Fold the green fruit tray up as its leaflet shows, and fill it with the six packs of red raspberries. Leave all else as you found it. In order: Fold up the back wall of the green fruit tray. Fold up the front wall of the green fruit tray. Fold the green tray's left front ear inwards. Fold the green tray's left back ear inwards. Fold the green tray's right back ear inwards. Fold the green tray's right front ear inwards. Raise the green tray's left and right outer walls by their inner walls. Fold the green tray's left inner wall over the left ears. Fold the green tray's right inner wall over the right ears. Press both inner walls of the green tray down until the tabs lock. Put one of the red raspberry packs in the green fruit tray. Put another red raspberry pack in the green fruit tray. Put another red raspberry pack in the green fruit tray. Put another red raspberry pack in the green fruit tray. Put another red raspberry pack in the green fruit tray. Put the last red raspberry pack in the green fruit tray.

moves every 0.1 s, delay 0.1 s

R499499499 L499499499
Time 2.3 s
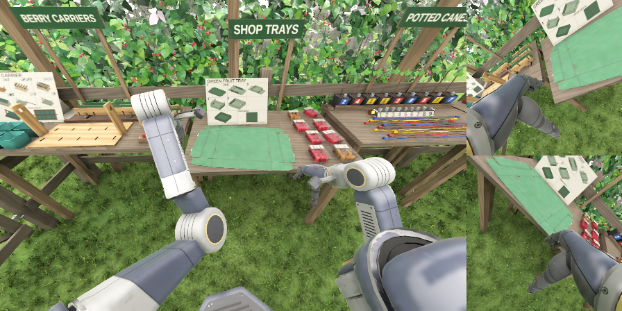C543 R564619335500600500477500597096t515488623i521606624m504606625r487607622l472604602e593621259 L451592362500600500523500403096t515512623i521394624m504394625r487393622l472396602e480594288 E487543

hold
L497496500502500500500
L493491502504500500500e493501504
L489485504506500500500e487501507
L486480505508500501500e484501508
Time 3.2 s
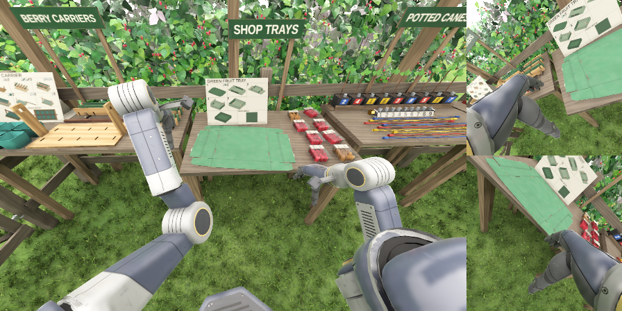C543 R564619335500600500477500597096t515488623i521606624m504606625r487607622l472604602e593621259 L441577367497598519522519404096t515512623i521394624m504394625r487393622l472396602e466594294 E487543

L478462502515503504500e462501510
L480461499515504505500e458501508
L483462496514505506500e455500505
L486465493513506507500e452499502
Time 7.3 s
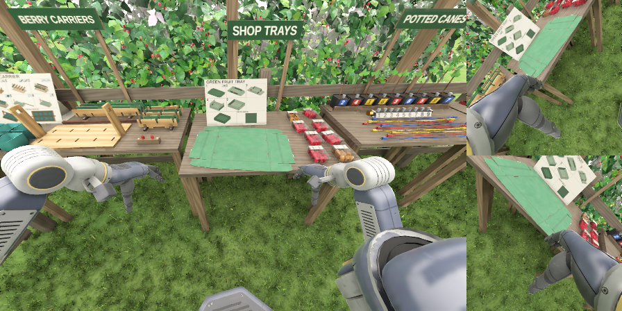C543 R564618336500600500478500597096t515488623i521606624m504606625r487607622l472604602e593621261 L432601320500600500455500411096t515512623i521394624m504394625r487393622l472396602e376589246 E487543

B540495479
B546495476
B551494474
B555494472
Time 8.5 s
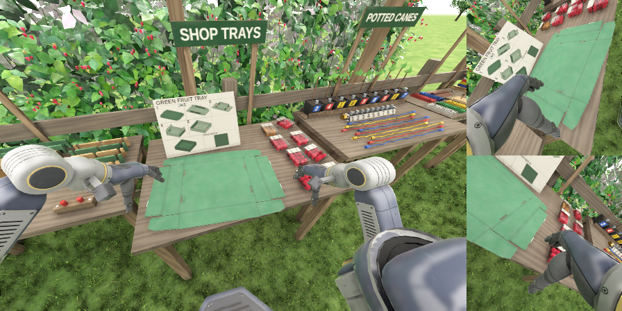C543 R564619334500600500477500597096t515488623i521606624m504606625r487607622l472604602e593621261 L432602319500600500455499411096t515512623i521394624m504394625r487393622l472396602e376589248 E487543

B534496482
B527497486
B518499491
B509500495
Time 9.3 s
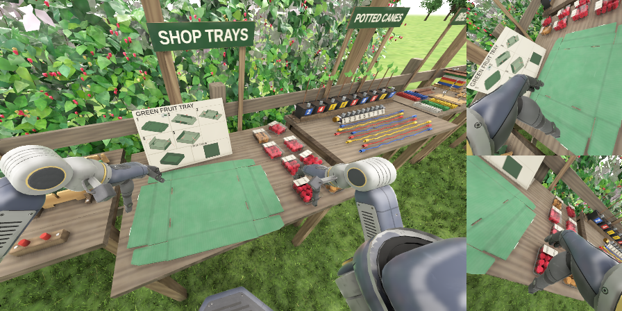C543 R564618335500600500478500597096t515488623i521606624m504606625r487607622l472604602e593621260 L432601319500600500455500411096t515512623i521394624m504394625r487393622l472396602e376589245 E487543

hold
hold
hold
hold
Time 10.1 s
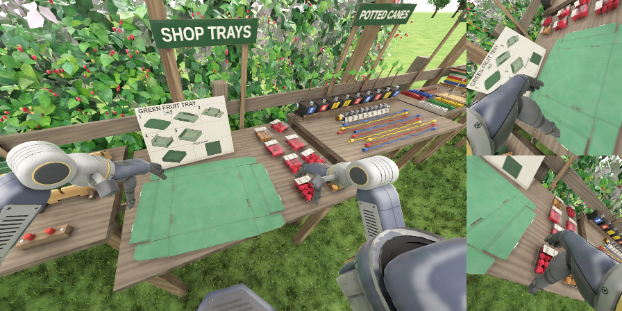C545 R568618332500600500482500598096t515488623i521606624m504606625r487607622l472604602e594620256 L436601322500600500451500413096t515512623i521394624m504394625r487393622l472396602e377588251 E489545

hold
hold
hold
hold
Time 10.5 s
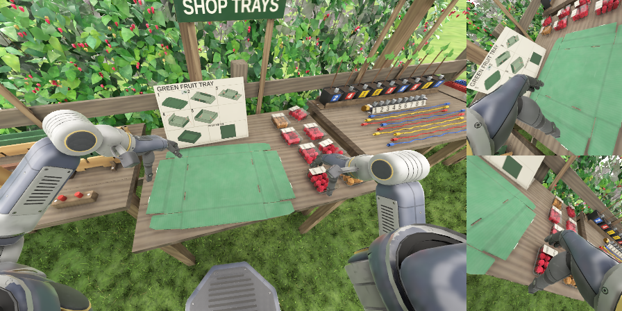C549 R577617327500600500490500599096t515488623i521606624m504606625r487607622l472604602e596619249 L444599328500600500444500417096t515512623i521394624m504394625r487393622l472396602e379587262 E494549

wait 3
Lm500502500
Li498500500m500519499r500511501l500502501
Li496500500m500544485r500542494l502524507
Li495500500m501555462r502563467l506554496
Lm502541456r503551448l507561468
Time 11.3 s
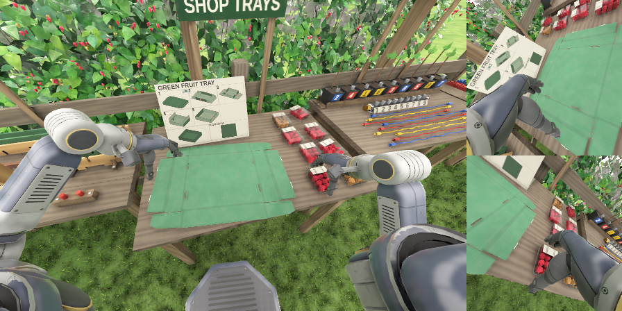C549 R577617327500600500490500600096t515488623i521606624m504606625r487607622l472604602e596619249 L444599328500600500444500417086t515512623i518395624m504428617r487423620l473411608e379587262 E494549

Li498500500m502518469l505539455
Lm501504487l501511465
Lm500501494l500499484
Lm500500496r500499495l500499494
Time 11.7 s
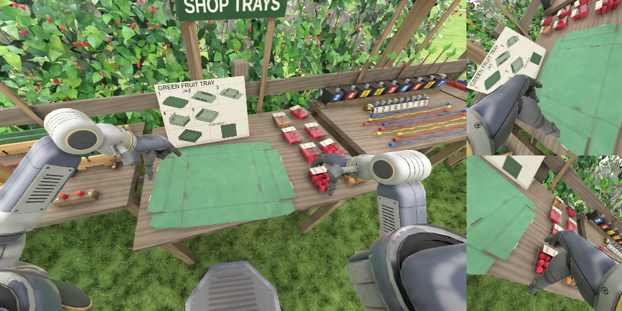C549 R577617327500600500490500600096t515488623i521606624m504606625r487607622l472604602e596619249 L444599328500600500444500417071t515512623i515395624m506456578r490461571l478462564e379587262 E494549

Rm500498500 Lm500500497
Ri498500500m500481499r500489501l500498501
Ri496500500m500456485r500458494l502476507
Ri495500500m502445462r502437467l506446496
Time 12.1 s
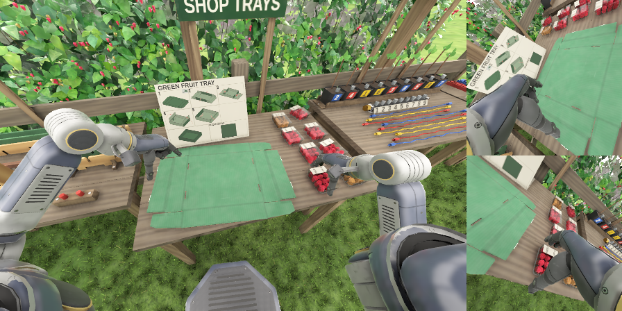C549 R577617327500600500490500600096t515488623i520606624m504594625r487599622l472602603e596619249 L444599328500600500444500417072t515512623i515394624m506456575r490460566l478461560e379587262 E494549

Rm502459456r503449447l507439468
Ri498500500m502482469r502477457l505461455
Rl501489465
Rm500499494r500500496l500500486
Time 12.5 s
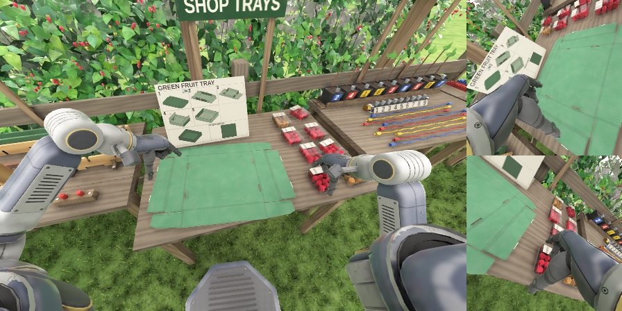C549 R577617327500600500490500600071t515488623i516604624m506544581r490539574l479538577e596619249 L444599328500600500444500417072t515512623i515394624m506456575r490460566l478461560e379587262 E494549

Rt500501500i500499500m500500495r500501495l500501493 Lt500499500i500501500
R488500507500498500500t500504501i500496501 L507503496501501500500t500496501i500504501m500500499l500500499
R470500518499494499500t500510503i500491503m500500497r500500498l501500498 L517508490501503499500t500487503i500512503m500500497r500500498l501500498
R460499526498492499500t500508502r500500499l501500499 L524512486501504498500t500489503i500510503m500500498
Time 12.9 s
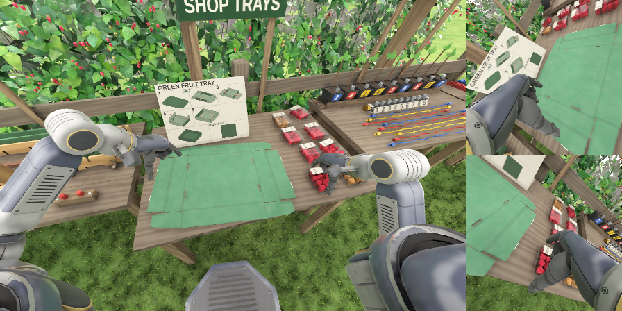C549 R575617328500600500489500599069t515489623i516603624m506543574r490540567l478539560e597619250 L445600328500600500443500418069t515511623i515396624m506456574r490460566l478461560e379587262 E494549

R457499528498491499500t500503501i500497501m501500500 L526513485502504498500t500497501i500503501m500500501r499500500l501500500
R457499527499491499500t500497499i500503499m500500501 L525513485502505498500t500501500i499500500r500500501l500500501
R457499526499492500500t500497499e498485542 L525512485502505498500t500492501i500509501m500500499r500500499l500499499
R457499526499492500500t500501500i500499500e495484542 L525512485502504498500t500500499i500497499m500500501r500500501l500500501
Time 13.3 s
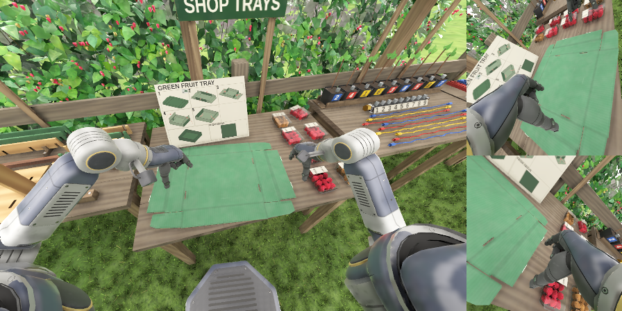C549 R556616340502600496476504597061t515495625i516598626m506543574r490540566l479539559e599613269 L456606322503600502438504422057t515503626i515405627m506457574r490460566l479461559e382593262 E494549

R457500526499491500500t499500500i500499500e489484542 L525512485502504498500m500500501
R457500526499491500500t500503501i500497501e485484540 L525512485502505498500t500504498r500500501l500500501
R457499526499491499500t500510502i500490502m500500498r500500498l500501499 L525512485502505498500t500499499i500495498
R457499526499492499500t500502500i499497500m500501500r500500499l500501500 L525513485502504498500t500497499i500502498e508509502
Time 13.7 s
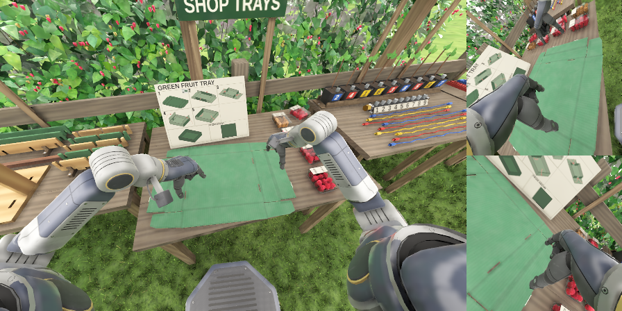C549 R535616354504600494462507592060t515496625i516598626m506543574r490540566l479539559e592603292 L469612315506600505432508427055t515502625i515407627m506457575r490460566l479461560e387600262 E494549

R457499527499492500500t500514501i500485501m500500499r500500498l500500499 L525513486502504498500t500496500i500499499e509510503
R458499527499491500500t500496498i500504498m500500501r500500501l500500501 L525512485502504498500t500496498i500491497e511512504
R458499527499491500500t500496499i500505499 L525512485502504498500t500492499i500499500m500500499e511512503
R458499526499492500500t500506500i500494500m500500499r500500499l501500500 L525512485502505498500t500482500i500515501m500500497r500500498l500500498
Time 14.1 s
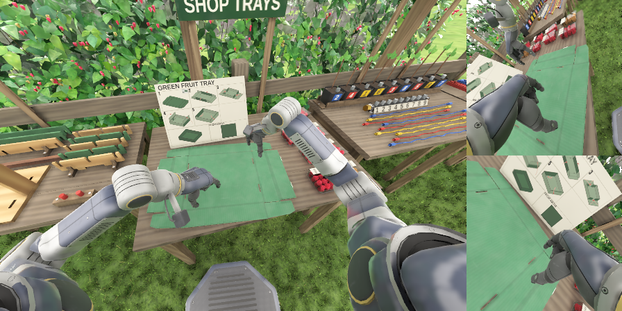C549 R518616364506599492451510587045t515505626i515587627m506544573r490540565l479539558e584597304 L479617310509599508429512431051t515497624i515405626m506456575r490460566l479461560e390604263 E494549

R458499526499492500500t500501499i500500499m500500501r500500501l500500501 L526512485502505498500t500498497i500508498m500500499r499500500l501500500
R459501527499491500500i500500499 L526512485502504498500t500501493i500507490m500500501r500500501
R460503528500491499500t500498499i500502499m500500501r500500501 L525512486502504498500t500505492i500500491r500500501l500500501
R467513527500493499500t500511500i500489500m500500498r500501498l501500498 L525513486502505498500t499501493i499502492
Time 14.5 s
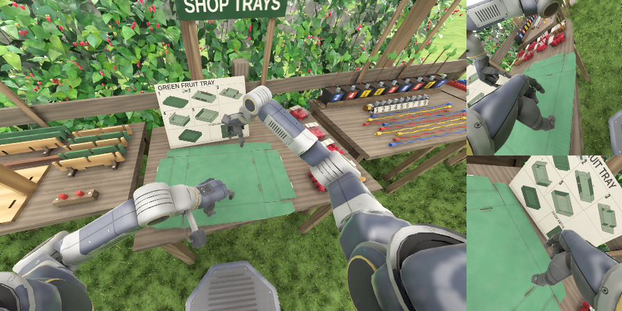C549 R497617378508599490439513578050t515503624i515591626m506543574r490540566l478539560e563587317 L492623303513599510424516437039t516490619i515416620m506457574r490460566l479461559e397611265 E494549

R477527526500496500500t500501500i499500500m501500500r500500499l501500500 L525513485502505498500t500496491i500503492
R488539522500498501500t500498500i500504500m500500501 L525512485501504498500t500494491i500504492
R497546516m500500501r500500501l500500501e485508498 L526512486501504498500t501494493i501504493
R502539509 L519509489502503499500t500496499i500504500
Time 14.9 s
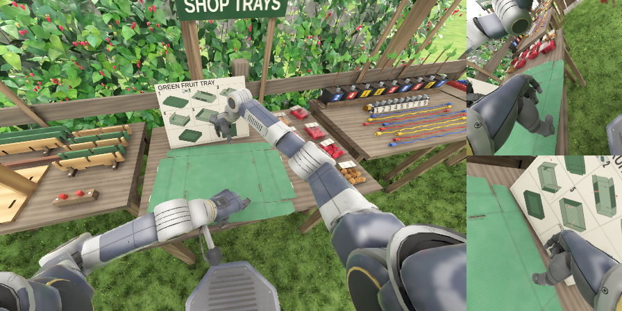C549 R487630389509599489434514574047t515505625i515590626m506543574r490540565l479539560e551587318 L503629297516598511420520443032t516485608i515420610m506456574r490460566l478461560e404616265 E494549

R503522503 L508504494t500490498i501510498m500500497r500500497l501500498
R503510500 Lt500500499i500501499m501500500r500499500l501500500
R502508499 Lt500502499m500500501r500500501
R501506499 Ll500500501
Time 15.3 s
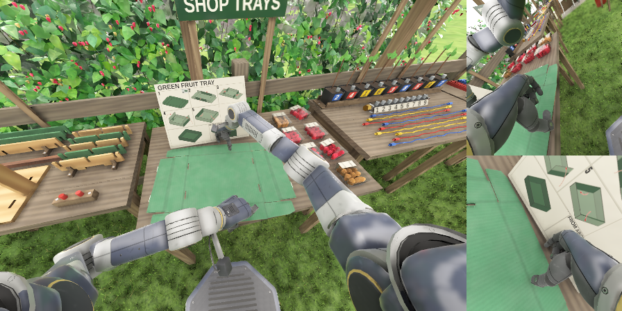C549 R487639390509599489434514574049t515503625i515591626m506544574r490540566l479539560e550589317 L507631295517598512419521445024t516480606i516426608m507457573r490460565l479461559e405617265 E494549

hold
R501500499
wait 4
R501500498
Ri499500499
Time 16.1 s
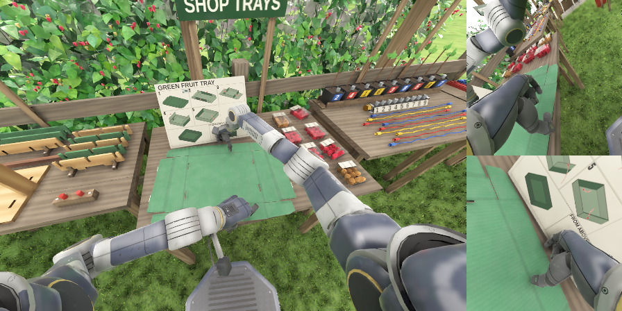C549 R487640391509599490434513574049t515503625i515591626m506544574r490540566l479539560e550590317 L506631295517598512419521445028t516483607i516423608m506456575r490460566l479461560e405617265 E494549

R501500498
hold
Ri500499500
R501499498
R500499495
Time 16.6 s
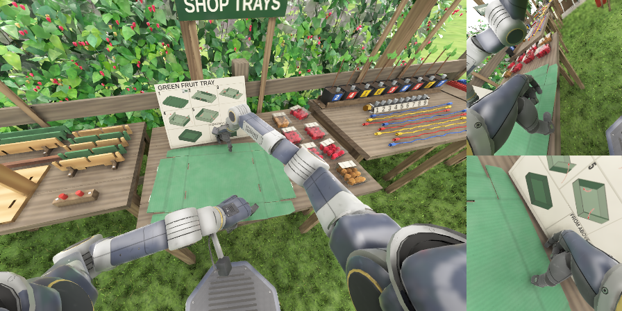C549 R488640390509599490435514574049t515503625i515591625m506544574r490540566l479539560e551590317 L506631295517598512419521445028t516483607i516423608m506456575r490460566l479461560e405617265 E494549

R500498492 L501500499
R501498487 L501502499
R502499483 L500504499
R503500482i501500501 L500505499
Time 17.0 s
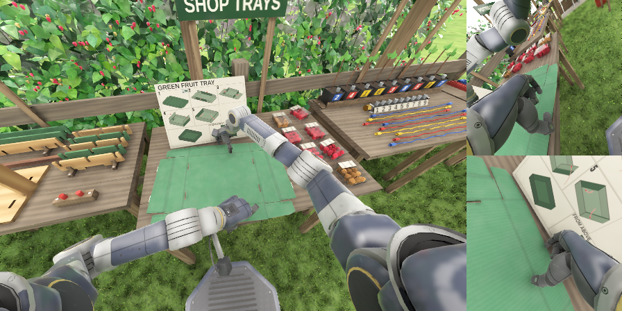C549 R488640385509599490435513574049t515503625i514591625m506544574r490540566l479539560e555593315 L507632295517598512419521445028t516483607i516423608m506456575r490460566l479461560e405617265 E494549

R502500482 L500504499500500500500
R502500482 L500504499
R502500486499500499500t500501499i501500500 L500506499
R500499502496500496500t500506494 L500509499
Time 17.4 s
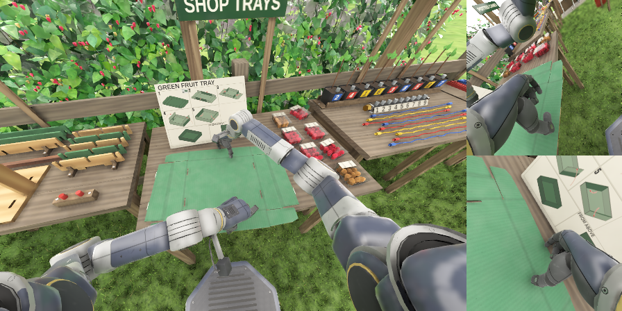C549 R489640379509599490435514575050t515503624i515593625m506544574r490540566l479539560e559597313 L506634295517598512419521445028t516483607i516423608m506456575r490460566l479461560e404617264 E494549

R498498517492500493500t501511485 L500512499
R496499518490500491500t501510484i499501500 L499514500
R497501511490500491500t500503491 L499512500
R499502505493500494500t499500498i499501500 L500507500
